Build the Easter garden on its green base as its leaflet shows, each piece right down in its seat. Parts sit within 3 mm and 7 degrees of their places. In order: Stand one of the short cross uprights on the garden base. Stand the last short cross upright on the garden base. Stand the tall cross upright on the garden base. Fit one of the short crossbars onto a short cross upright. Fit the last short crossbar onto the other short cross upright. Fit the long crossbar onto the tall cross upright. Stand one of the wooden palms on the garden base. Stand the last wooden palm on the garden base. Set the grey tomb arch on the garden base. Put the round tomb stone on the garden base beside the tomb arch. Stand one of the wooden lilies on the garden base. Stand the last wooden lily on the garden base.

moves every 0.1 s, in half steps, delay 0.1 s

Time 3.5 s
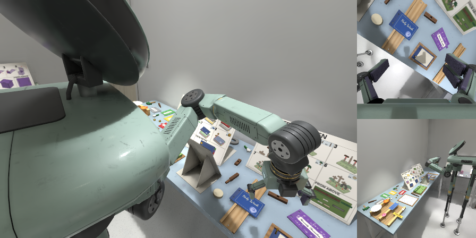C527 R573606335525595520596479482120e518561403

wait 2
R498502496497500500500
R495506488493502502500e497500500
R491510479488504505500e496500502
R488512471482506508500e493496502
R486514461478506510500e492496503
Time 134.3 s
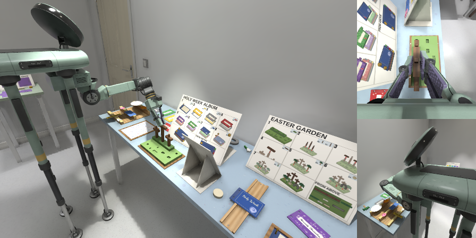C527 R479617468540581457426501433016e428591577

hold
hold
hold
R500502500502500501511
hold
hold
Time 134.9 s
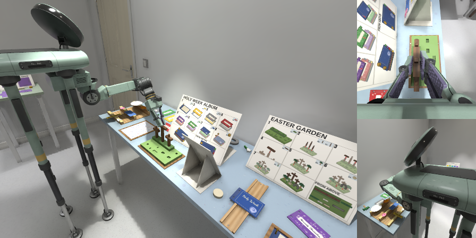C527 R479618468540581457426501433018e428591578

hold
hold
R500494500
R499486502
R496472505
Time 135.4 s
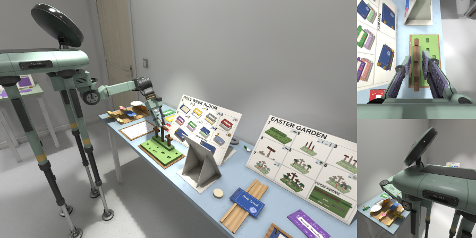C527 R479617468540581457426501433027e428590577

R495460506
R492446509
R491442511
R490442521500498500500
R488452532502496501503e483470517
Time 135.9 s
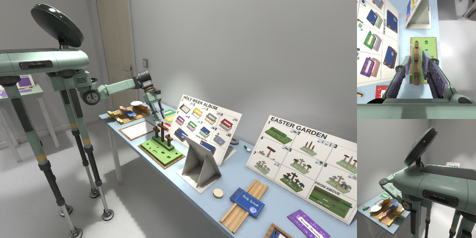C527 R477605470540581457426501433027e427585578

R488474556504488501500
R492496580509482502500
R493514600509476502500
R492520607509474502500e447496558
R492524613510470501500e440494560
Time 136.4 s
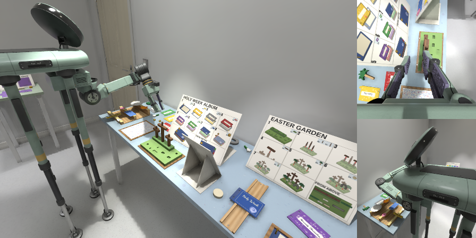C527 R475601486544583466434503425030e420582587

R492524613513470501500e440496557
R492524613511472499500e441502550
R492522613510472498500e436502550
R492522613508472497500
R491522611508472497500
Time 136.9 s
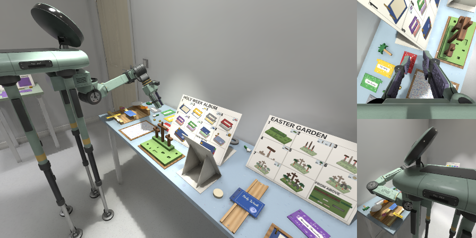C527 R473607515551585485456511411030e403582602

R492522610510470495500
R492522610511470494500
R491522611509472492500e427512535
R491522614507472492500e420512534
R487522613504472493500
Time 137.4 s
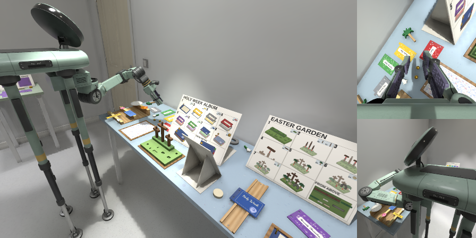C527 R470613547557582507483520404030e381586614

R481522608502474494500
R471522607497476497500
R465522605493476499500
R463522603492476501500
R461522606492476501500
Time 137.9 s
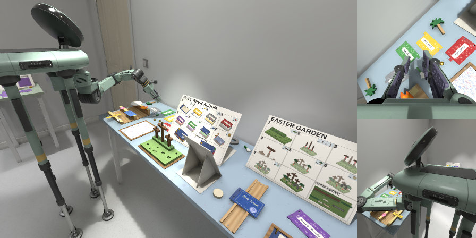C527 R463619574557580518505518402030e359595619

R459522605492476501500e415532503
R459522602492476501500e423524497
R461522603492476501500
R461522603492476501500
R459524605492476501500
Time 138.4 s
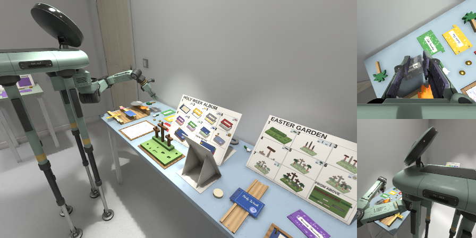C527 R454624599553582522523511403030e343602619

R459522602493476499500
R459522602493476499500
R460522601493476499500e459516489
R463524600493476499500e467514490
R466528595496478499500e469518489
